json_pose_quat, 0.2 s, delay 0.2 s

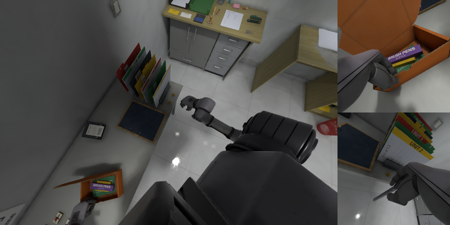R 308 -331 138, 0 0 -100, 100 0 0, 20, tips 15 29 124, 22 65 125, 5 64 125, -12 65 122, -32 66 110. L 320 507 65, 0 0 -100, -84 53 0, 0, tips 14 -38 124, 21 -50 125, 5 -51 125, -11 -52 122, -29 -51 110. Base. Camera 196 -38 901, 22 -23 -95, -73 -69 0
{"right": {"position": [0.308, -0.331, 0.138], "rotation": [0.000, -0.707, -0.707, 0.000], "gripper": 0.020, "thumb": [0.015, 0.029, 0.124], "index": [0.022, 0.065, 0.125], "middle": [0.005, 0.064, 0.125], "ring": [-0.012, 0.065, 0.122], "little": [-0.032, 0.066, 0.110]}, "left": {"position": [0.320, 0.507, 0.065], "rotation": [0.002, 0.482, -0.876, -0.001], "gripper": 0.000, "thumb": [0.014, -0.038, 0.124], "index": [0.021, -0.050, 0.125], "middle": [0.005, -0.051, 0.125], "ring": [-0.011, -0.052, 0.122], "little": [-0.029, -0.051, 0.110]}, "base": [0.000, 0.000, 0.000]}

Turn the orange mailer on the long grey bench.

{"right": {"ring": [-0.013, 0.064, 0.122]}, "left": {"position": [0.301, 0.493, 0.065], "rotation": [0.002, 0.597, -0.802, -0.002], "thumb": [0.019, -0.065, 0.112], "index": [0.020, -0.035, 0.118], "middle": [0.005, -0.043, 0.122], "ring": [-0.011, -0.048, 0.120], "little": [-0.029, -0.048, 0.109]}}
